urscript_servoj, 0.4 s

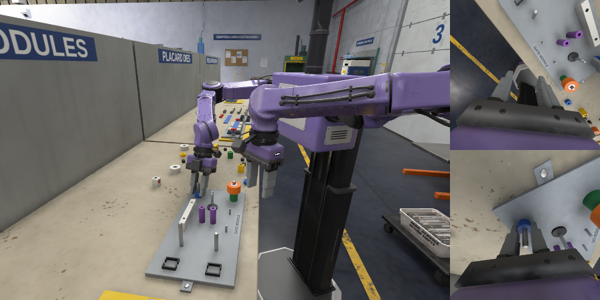R joints 88 15 74 91 -83 -69 51, 499 59 893, 20 22 -95, -75 66 0, 25. L joints 147 72 33 132 72 95 38, 380 280 1013, 1 0 -100, 28 -96 0, 50. Torso joints 788. Base. Camera 624 744 1307, -29 -89 -35, -95 30 2
servoj([1.5438, 0.2604, 1.2927, 1.5937, -1.4403, -1.2036, 0.8856]) # right
rq_move(186) # right
servoj([2.5736, 1.2506, 0.5751, 2.3011, 1.2606, 1.6495, 0.6705]) # left
rq_move(120) # left
set_torso([0.788])
set_base([0.000, 0.000, 0.0000])

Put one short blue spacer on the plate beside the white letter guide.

servoj([1.5435, 0.2632, 1.2910, 1.5977, -1.4436, -1.2017, 0.8870]) # right
rq_move(143) # right
servoj([2.5751, 1.2521, 0.5741, 2.3006, 1.2596, 1.6509, 0.6684]) # left
set_base([0.000, 0.000, 0.0001])
